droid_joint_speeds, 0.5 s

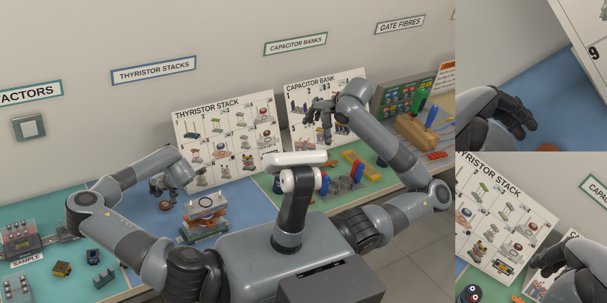R joints 11 84 29 129 86 -96 39, 460 -352 320, 0 0 -100, 100 0 0, 96, tips 17 -13 122, 29 106 124, 6 107 125, -18 107 121. L joints 78 56 -78 99 -127 77 -93, 594 112 45, 1 0 -100, -93 -36 -1, 56, tips 17 -10 123, 27 -83 124, 6 -83 124, -13 -40 67. Torso joints 620. Base. Camera -465 414 1126, 70 -35 -62, -39 -92 7

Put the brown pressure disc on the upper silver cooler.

[0.00, 0.00, 0.00, 0.00, 0.00, 0.00, 0.00, 0.00, 0.000, 0.000, 0.000, 0.000, 0.000, 0.000, 0.000, 0.000, 0.000, 0.000, 0.000, 0.000, -0.06, -0.05, -0.05, -0.04, -0.08, -0.05, 0.07, 0.54, 0.001, -0.019, -0.001, 0.000, 0.011, 0.000, 0.000, 0.010, -0.001, 0.000, 0.000, -0.003, 0.000, 0.000, 0.000, 0.000]
